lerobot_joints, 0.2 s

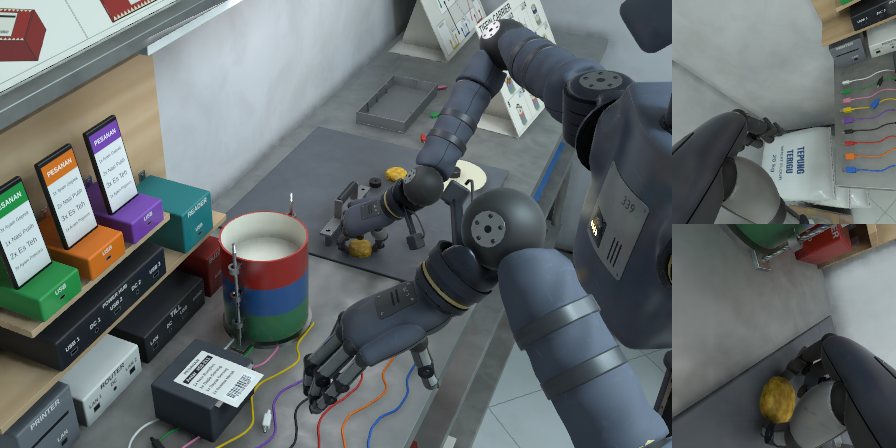R joints 80 82 -127 121 8 -59 75, 398 -449 23, -2 -42 -91, 100 -5 0, 29, tips 15 16 125, 15 77 126, 6 44 70, -10 40 62, -21 39 57. L joints 76 61 -42 123 72 -102 50, 475 270 374, 0 0 -100, -100 0 0, 96, tips 15 12 123, 21 -106 124, 4 -106 125, -13 -107 122, -28 -104 102. Torso joints 784. Base. Camera 575 861 973, -8 -82 -56, -100 9 2
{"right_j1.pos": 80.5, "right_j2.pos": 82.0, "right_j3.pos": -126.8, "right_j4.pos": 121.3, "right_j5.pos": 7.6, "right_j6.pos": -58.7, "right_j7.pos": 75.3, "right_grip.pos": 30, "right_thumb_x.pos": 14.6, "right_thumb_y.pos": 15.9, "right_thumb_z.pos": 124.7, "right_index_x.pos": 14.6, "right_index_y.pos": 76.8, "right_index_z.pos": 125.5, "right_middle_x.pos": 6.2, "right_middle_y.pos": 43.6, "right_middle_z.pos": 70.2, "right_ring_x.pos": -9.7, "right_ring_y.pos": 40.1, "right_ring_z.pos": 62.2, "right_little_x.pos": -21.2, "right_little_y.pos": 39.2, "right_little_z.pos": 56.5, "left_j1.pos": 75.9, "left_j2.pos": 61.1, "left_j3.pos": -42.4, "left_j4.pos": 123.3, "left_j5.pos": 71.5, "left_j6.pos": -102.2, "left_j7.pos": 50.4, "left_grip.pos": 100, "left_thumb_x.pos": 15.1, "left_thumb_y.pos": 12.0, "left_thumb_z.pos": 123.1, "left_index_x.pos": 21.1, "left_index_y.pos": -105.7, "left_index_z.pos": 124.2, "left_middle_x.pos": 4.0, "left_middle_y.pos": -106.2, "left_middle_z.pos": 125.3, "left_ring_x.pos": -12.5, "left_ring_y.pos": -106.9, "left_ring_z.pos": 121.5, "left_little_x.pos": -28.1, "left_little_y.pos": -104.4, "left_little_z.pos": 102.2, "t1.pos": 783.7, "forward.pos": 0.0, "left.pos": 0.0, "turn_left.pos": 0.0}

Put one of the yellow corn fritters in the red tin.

{"right_j1.pos": 80.7, "right_j2.pos": 82.3, "right_j3.pos": -126.6, "right_j4.pos": 121.6, "right_j5.pos": 7.9, "right_j6.pos": -58.8, "right_j7.pos": 74.9, "right_grip.pos": 14, "right_thumb_x.pos": 14.8, "right_thumb_y.pos": 19.2, "right_thumb_z.pos": 124.5, "right_index_x.pos": 14.9, "right_index_y.pos": 73.5, "right_index_z.pos": 125.3, "right_middle_x.pos": 6.2, "right_middle_y.pos": 43.5, "right_middle_z.pos": 70.5, "right_ring_x.pos": -9.8, "right_ring_y.pos": 41.1, "right_ring_z.pos": 61.9, "right_little_x.pos": -21.0, "right_little_y.pos": 40.2, "right_little_z.pos": 56.1, "left_j1.pos": 76.0, "left_j2.pos": 61.1, "left_j3.pos": -42.4, "left_j4.pos": 123.3, "left_j5.pos": 71.5, "left_j6.pos": -102.3, "left_j7.pos": 50.4, "left_grip.pos": 100, "left_thumb_x.pos": 15.1, "left_thumb_y.pos": 12.0, "left_thumb_z.pos": 123.1, "left_index_x.pos": 21.1, "left_index_y.pos": -105.7, "left_index_z.pos": 124.2, "left_middle_x.pos": 4.0, "left_middle_y.pos": -106.2, "left_middle_z.pos": 125.3, "left_ring_x.pos": -12.5, "left_ring_y.pos": -106.9, "left_ring_z.pos": 121.5, "left_little_x.pos": -28.1, "left_little_y.pos": -104.4, "left_little_z.pos": 102.2, "t1.pos": 783.7, "forward.pos": 0.0, "left.pos": 0.0, "turn_left.pos": 0.0}
